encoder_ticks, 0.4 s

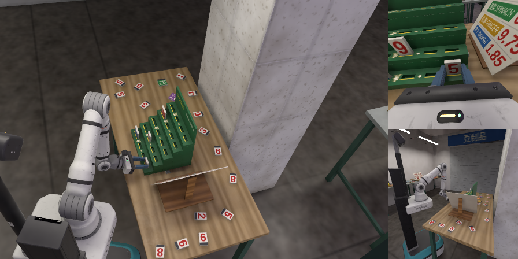R joints 0 51 140 -120 72 10, 458 -183 55, 42 -82 -39, -89 -45 0, 37. Torso joints 478. Base. Camera -536 -404 1572, 64 0 -77, 13 -99 11
2049,2624,3637,678,2867,2157,37,478,0,0,2048

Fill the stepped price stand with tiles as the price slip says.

2049,2624,3636,679,2867,2157,52,478,0,0,2048
